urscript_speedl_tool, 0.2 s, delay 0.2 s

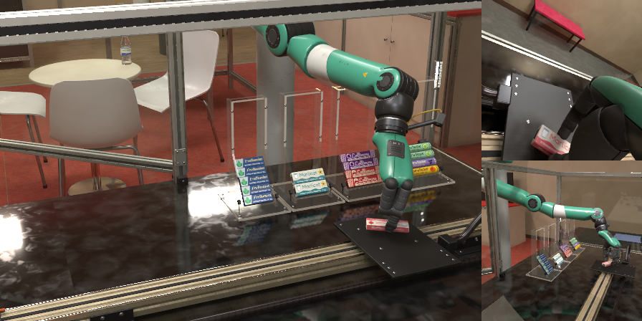R 288 596 1180, -11 99 2, -15 0 -99, 12, tips 22 35 153, 23 80 155, 9 55 79. Camera 1582, 0 37 93, 100 1 0

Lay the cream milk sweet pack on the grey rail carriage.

speedl(in_tool([0.001, 0.001, 0.012, 0.00, 0.02, -0.02]), a=5)
rq_move(255)
set_thumb([0.000, 0.000, 0.000])
set_index([0.000, 0.000, 0.000])
set_middle([0.000, 0.000, 0.000])
